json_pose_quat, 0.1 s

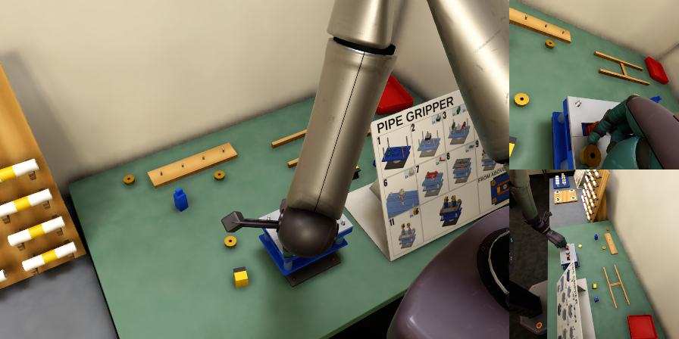R 377 100 128, 1 0 -100, 72 -69 0, 16, tips 16 24 124, 17 66 125, 7 44 68, -10 40 60, -22 41 53. Camera 64 433 807, 53 -43 -73, -63 -78 0
{"arm": {"position": [0.377, 0.100, 0.128], "rotation": [0.000, 0.920, 0.392, 0.003], "gripper": 0.016, "thumb": [0.016, 0.024, 0.124], "index": [0.017, 0.066, 0.125], "middle": [0.007, 0.044, 0.068], "ring": [-0.010, 0.040, 0.060], "little": [-0.022, 0.041, 0.053]}}

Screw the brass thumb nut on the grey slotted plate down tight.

{"arm": {"position": [0.374, 0.101, 0.128], "rotation": [-0.001, 0.757, 0.653, 0.002], "gripper": 0.017, "thumb": [0.015, 0.024, 0.124], "index": [0.015, 0.068, 0.125], "middle": [0.007, 0.044, 0.074], "ring": [-0.010, 0.040, 0.066], "little": [-0.021, 0.039, 0.057]}}
